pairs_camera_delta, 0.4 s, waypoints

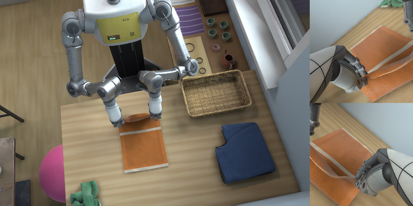R -194 97 1518, 5 35 94, 27 90 -35, 0, tips 18 45 132, 25 61 134, 6 61 134, -12 58 131. L -8 63 1525, 1 36 93, -11 -93 36, 2, tips 17 -43 133, 25 -61 135, 6 -61 135, -11 -57 131. Base. Camera 1534, -4 -38 -92

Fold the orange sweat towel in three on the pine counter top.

R: position x=+6 y=+31 z=+3 rotation rx=+0.8 ry=-0.2 rz=-0.1 thumb thumb_x=+0 thumb_y=+8 thumb_z=-3 index index_x=-1 index_y=-6 index_z=-2 middle middle_x=+0 middle_y=-2 middle_z=-1 ring ring_x=+0 ring_y=+0 ring_z=+0 | L: position x=+6 y=+31 z=+2 rotation rx=+0.7 ry=+0.0 rz=+0.0 grip=-2 thumb thumb_x=+1 thumb_y=-12 thumb_z=-4 index index_x=-2 index_y=+8 index_z=-3 middle middle_x=+0 middle_y=+5 middle_z=-2 ring ring_x=+0 ring_y=+0 ring_z=+0 | base forward=+0 left=+0 turn_left=+0.0
